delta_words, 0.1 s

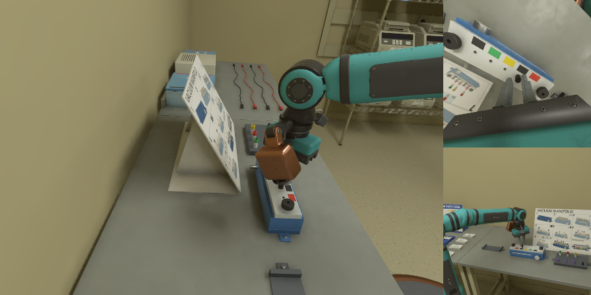R 168 374 500, 0 100 0, 72 0 -69, 18. Base. Camera 468, 3 52 86, 100 -6 0

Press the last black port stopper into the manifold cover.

R right 3 up 24 away 29 tipaway 0 B500500500
